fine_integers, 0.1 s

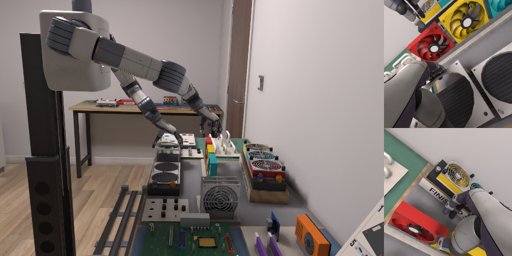R 569 146 967, 0 0 -100, 100 -4 0, 40, tips 15 19 124, 24 74 125, 7 74 125, -10 40 66, -21 39 60. L 373 174 893, 0 0 -100, -100 1 0, 96, tips 15 22 117, 21 -110 121, 4 -106 125, -12 -108 121, -28 -102 104. Base. Camera 419 -1158 1299, 5 97 -22, 100 -4 3
56929,14647,96727,22676,21737,53,3993,1471,1928,12415,2390,7446,12515,667,7397,12516,-952,4037,6583,-2144,3922,5952,37327,17385,89343,22109,-22283,48,9600,1540,2230,11724,2115,-11030,12114,389,-10627,12518,-1204,-10809,12091,-2848,-10170,10378,0,0,0

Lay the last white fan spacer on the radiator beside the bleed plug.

56922,14548,95527,22672,21738,62,4024,1469,1857,12444,2373,7463,12497,670,7395,12517,-959,4033,6539,-2126,3925,5958,37675,17256,88244,21771,-22923,465,9600,1359,2053,11728,2138,-10307,12402,467,-9869,12610,-1181,-10547,12170,-2845,-10183,10410,-1,5,-1
